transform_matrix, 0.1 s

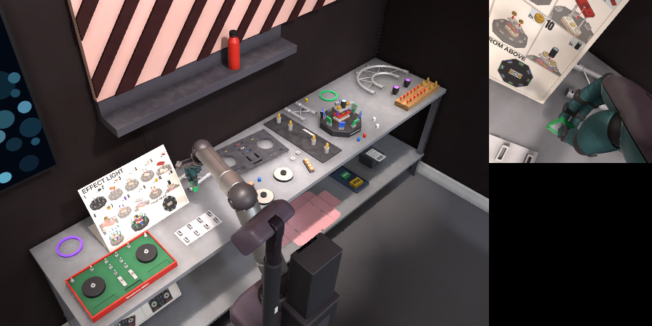R 637 -55 175, -20 2 -98, 98 -8 -20, 1, tips 16 39 125, 23 56 125, 6 54 125, -10 43 56, -22 42 51. Base. Camera -609 732 1588, 56 -49 -67, -66 -75 -1
matrix: 0.082 0.976 -0.202 0.637 0.997 -0.081 0.016 -0.055 -0.001 -0.203 -0.979 0.175; gripper: 0.001; thumb: 0.016 0.039 0.125; index: 0.023 0.056 0.125; middle: 0.006 0.054 0.125; ring: -0.010 0.043 0.056; little: -0.022 0.042 0.051
base: 0.000 0.000 0.000

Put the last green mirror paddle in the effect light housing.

gripper: 0.000; thumb: 0.016 0.054 0.119; index: 0.022 0.048 0.122; middle: 0.005 0.045 0.121; ring: -0.010 0.043 0.055
base: 0.003 -0.028 0.000
